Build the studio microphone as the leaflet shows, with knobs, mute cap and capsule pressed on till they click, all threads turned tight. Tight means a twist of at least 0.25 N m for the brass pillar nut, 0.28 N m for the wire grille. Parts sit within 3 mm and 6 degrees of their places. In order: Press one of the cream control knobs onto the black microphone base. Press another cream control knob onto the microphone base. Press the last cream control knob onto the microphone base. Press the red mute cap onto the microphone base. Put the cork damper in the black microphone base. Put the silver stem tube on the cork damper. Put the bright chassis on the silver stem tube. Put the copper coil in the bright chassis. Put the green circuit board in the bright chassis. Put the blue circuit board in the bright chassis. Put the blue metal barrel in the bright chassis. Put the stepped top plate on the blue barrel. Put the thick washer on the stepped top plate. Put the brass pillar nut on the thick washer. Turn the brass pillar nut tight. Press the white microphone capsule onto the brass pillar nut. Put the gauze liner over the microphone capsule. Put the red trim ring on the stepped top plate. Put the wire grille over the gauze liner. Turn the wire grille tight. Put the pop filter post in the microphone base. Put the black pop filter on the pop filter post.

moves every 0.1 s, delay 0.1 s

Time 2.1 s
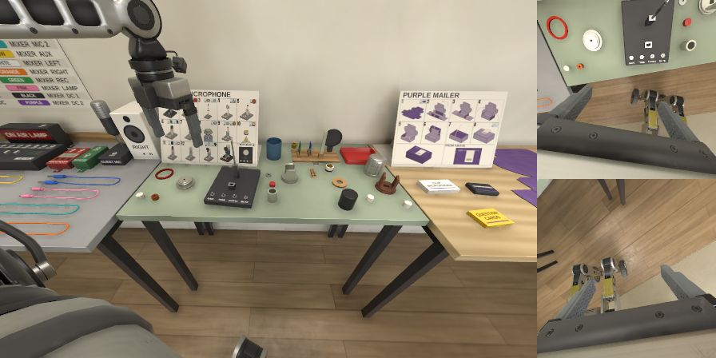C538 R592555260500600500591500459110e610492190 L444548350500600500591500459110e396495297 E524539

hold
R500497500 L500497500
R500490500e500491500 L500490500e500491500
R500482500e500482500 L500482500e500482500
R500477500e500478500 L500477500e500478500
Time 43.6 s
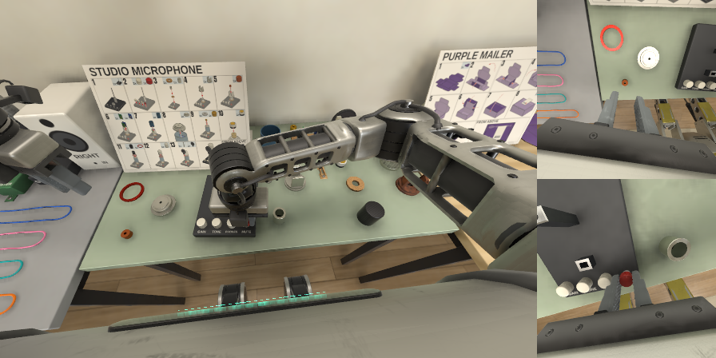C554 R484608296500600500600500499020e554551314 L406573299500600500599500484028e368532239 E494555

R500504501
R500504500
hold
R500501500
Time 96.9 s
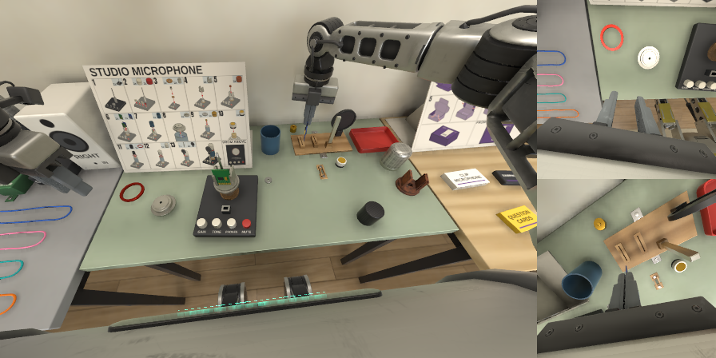C554 R526588369500600500597500477000e574524315 L406573299500600500599500484031e368523238 E494555

R458485465499531500500
R457485464499531500500
R457486464499532501500
R457486464500532501500
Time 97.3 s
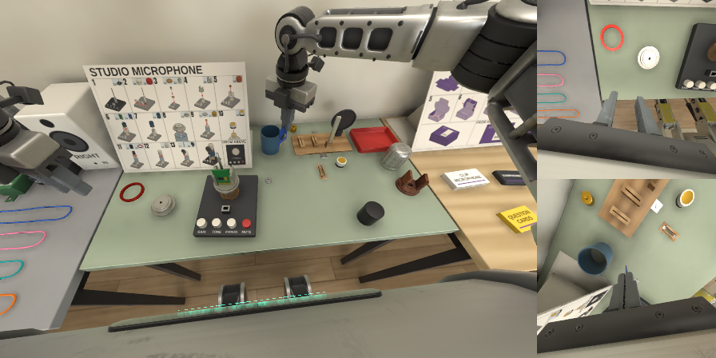C554 R511583356501600500580500441000e569519316 L406573299500600500599500484031e368523238 E494555

R458485464500531500500
R458485464499531500500e471485501
R458486464499531500500
R460487466500529500500
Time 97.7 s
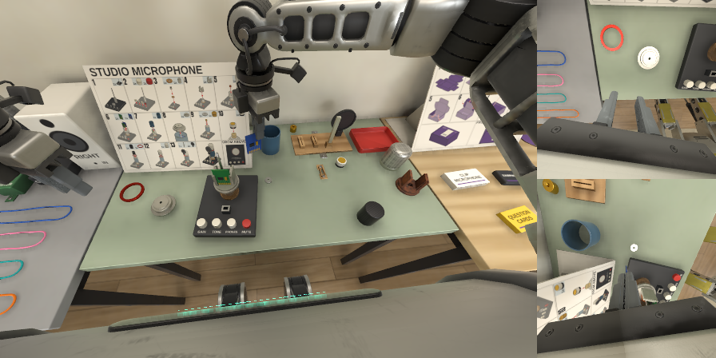C554 R492576340500600501545500411000e558514317 L406573299500600500599500484031e368523238 E494555

R464489470500526500500
R476497480500519501500
R487505489500510501500
R495506496
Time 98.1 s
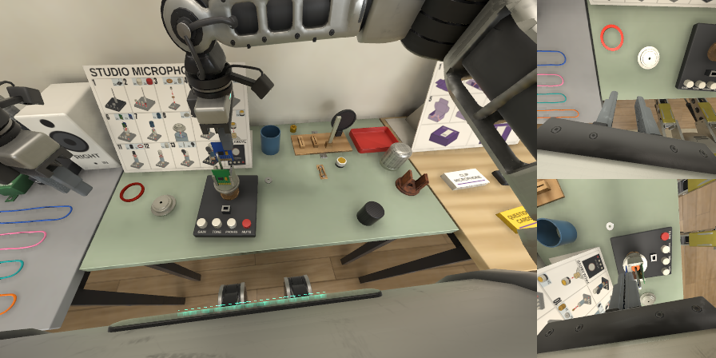C554 R475571326500600500503500400000e546510316 L406573299500600500599500484031e368523238 E494555

R499503499499501500500
hold
R500500500500500500500
hold
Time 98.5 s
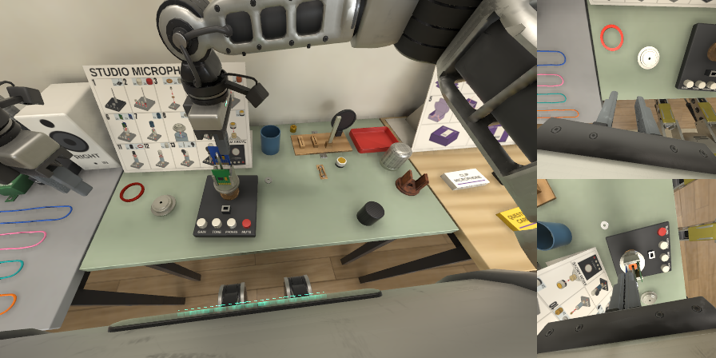C554 R474573324500600500499500400000e545511316 L406573299500600500599500484031e368523238 E494555

R500501500
R500503500501500501500
R500505500
R500506500500500500500
R500505500
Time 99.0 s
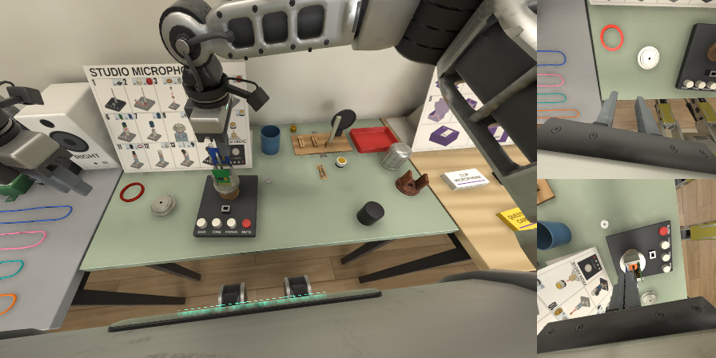C554 R474574324499600501499501400000e545511316 L406573299500600500599500484031e368523238 E494555

hold
hold
hold
R500512500
R500524500
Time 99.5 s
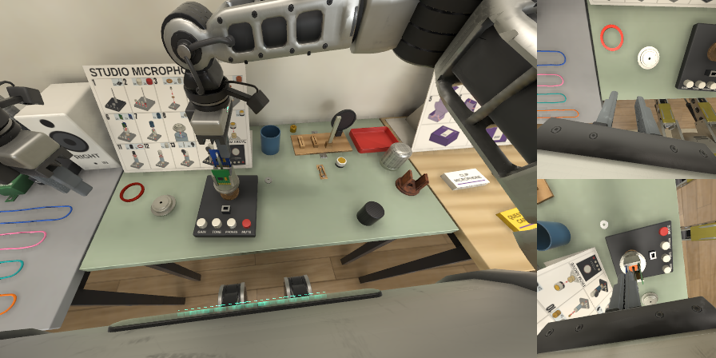C554 R474576324500600500499500400000e545512316 L406573299500600500599500484031e368523238 E494555

R500525500
R500518500
R500510500
hold
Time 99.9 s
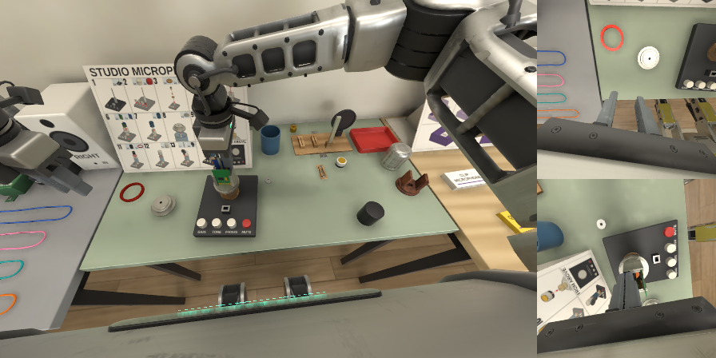C554 R474585324500600500499500400000e544516317 L406573299500600500599500484031e368523238 E494555

hold
hold
R500500500500500500510
hold
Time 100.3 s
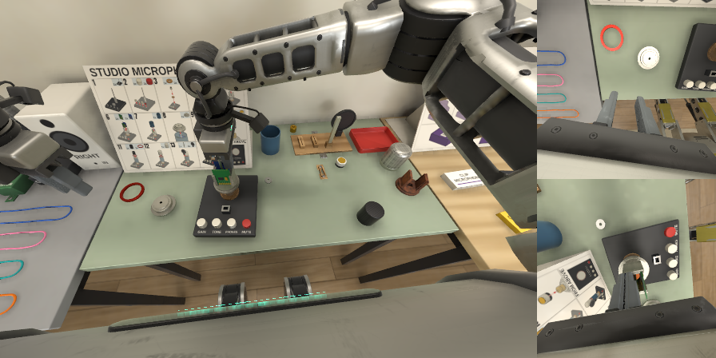C554 R474586324500600500499500400000e544517317 L406573299500600500599500484031e368523238 E494555

hold
hold
R500499500
R501490501
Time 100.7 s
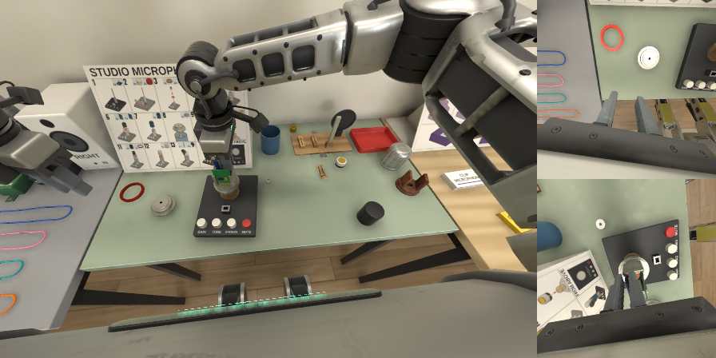C554 R474586324500600500499500400010e544517317 L406573299500600500599500484031e368523238 E494555

R505483503500499500500
R518487510500494500500
R532498517500489500500
R540508524500486500500
